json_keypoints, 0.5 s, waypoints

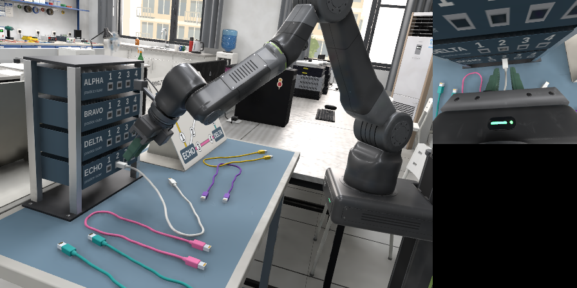R 693 297 120, 55 -11 -83, -18 -98 1, 23. Camera 374 1061 414, 15 -94 -29, -98 -18 11
{"arm": {"points": [626.9, 309.5, 218.6, 697.2, 318.2, 119.4, 689.6, 275.5, 119.7]}}

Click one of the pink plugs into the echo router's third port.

{"arm": {"points": [587.4, 338.4, 240.4, 638.5, 345.9, 129.5, 645.1, 300.1, 139.5]}}
